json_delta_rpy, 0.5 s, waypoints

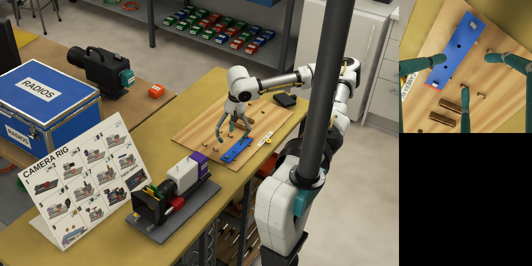R 444 -422 77, 7 -3 -100, 100 5 7, 72, tips 0 -43 199, 37 21 200, -37 21 200. Base. Camera -286 839 1300, 44 -63 -64, -82 -58 1

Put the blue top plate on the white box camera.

{"arm": {"position": {"x": -15.1, "y": -14.2, "z": -9.3}, "rotation": {"roll": 1.9, "pitch": 4.4, "yaw": -3.1}, "grip": 0.42, "thumb": {"thumb_x": 0.0, "thumb_y": -0.2, "thumb_z": 0.0}, "index": {"index_x": 0.1, "index_y": -0.4, "index_z": 0.1}, "middle": {"middle_x": 0.5, "middle_y": -0.1, "middle_z": 0.1}}, "base": {"forward": 0.0, "left": -0.1, "turn_left": 0.0}}
